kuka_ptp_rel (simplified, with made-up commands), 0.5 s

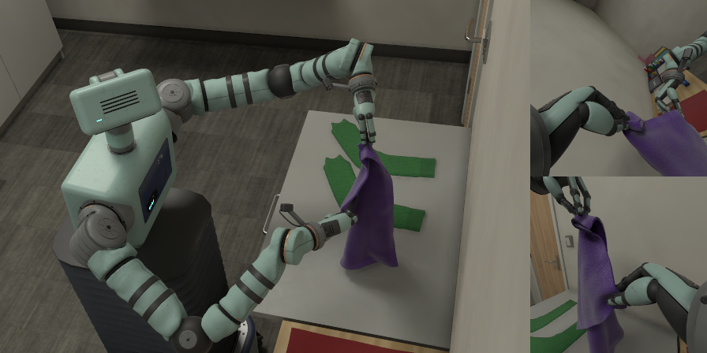R joints 59 37 -34 99 71 -49 71, 578 12 1092, 4 81 -59, 94 17 29, 0, tips 13 33 106, 18 44 106, 4 44 107. L joints 84 45 -24 68 128 -89 -5, 610 115 1242, 18 -41 -89, -32 84 -45, 0, tips 12 -33 105, 18 -40 105, 3 -40 105. Torso joints 252. Base. Camera 786 -986 2320, -25 64 -73, 96 27 -10

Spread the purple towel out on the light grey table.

R: PTP_REL {A1 7.54, A2 3.74, A3 0.88, A4 -1.48, A5 -13.35, A6 -4.98, A7 -3.25}
L: PTP_REL {A1 -4.71, A2 1.80, A3 -0.30, A4 9.67, A5 -28.67, A6 21.31, A7 15.31}
